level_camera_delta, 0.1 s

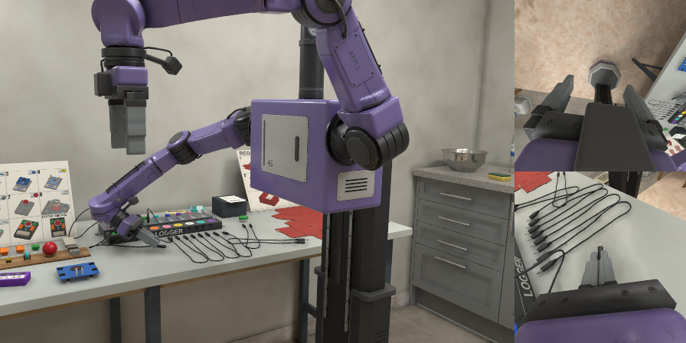R -333 473 1436, 84 55 -5, -6 0 -100, 5. L -214 75 741, 0 100 0, -50 0 87, 94. Base. Camera 503, 0 16 99, 100 -1 0

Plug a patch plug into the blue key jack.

R500442516501495517495 L501500500
